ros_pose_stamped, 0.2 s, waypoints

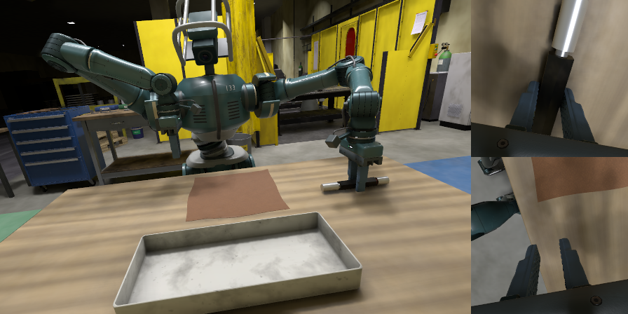R 275 -154 957, 1 0 -100, 100 -9 1, 25. L 504 316 873, 0 0 -100, -100 9 0, 27. Base. Camera 1004 -79 1172, -93 14 -33, 18 98 -9
right_pose: {position: {x: 0.2753, y: -0.1538, z: 0.9574}, orientation: {x: 0.738, y: 0.674, z: 0.003, w: 0.003}}
right_gripper: {position: 0.0248}
left_pose: {position: {x: 0.5043, y: 0.3163, z: 0.8726}, orientation: {x: -0.674, y: 0.739, z: -0.001, w: 0.002}}
left_gripper: {position: 0.0266}
base: {forward: 0.0000, left: 0.0000, turn_left: 0.000}

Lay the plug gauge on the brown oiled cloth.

right_pose: {position: {x: 0.2752, y: -0.1538, z: 0.9574}, orientation: {x: 0.738, y: 0.674, z: 0.003, w: 0.003}}
left_pose: {position: {x: 0.5040, y: 0.3162, z: 0.8727}, orientation: {x: -0.674, y: 0.739, z: 0.000, w: 0.001}}
left_gripper: {position: 0.0000}
base: {forward: 0.0000, left: 0.0001, turn_left: 0.000}
